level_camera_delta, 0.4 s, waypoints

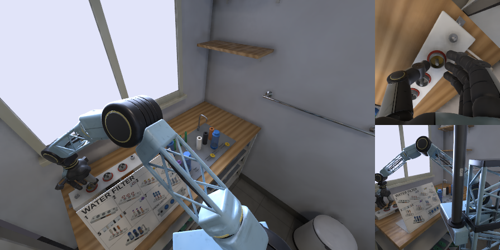R -537 735 387, -2 100 1, -97 -3 25, 35, tips 0 -30 176, 30 28 178, 0 28 178, -30 28 178. Base. Camera 1637, 0 64 77, 100 0 0

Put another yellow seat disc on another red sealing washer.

R600399559499523499501t500500500i500500500m500500500r500500500 B500500500
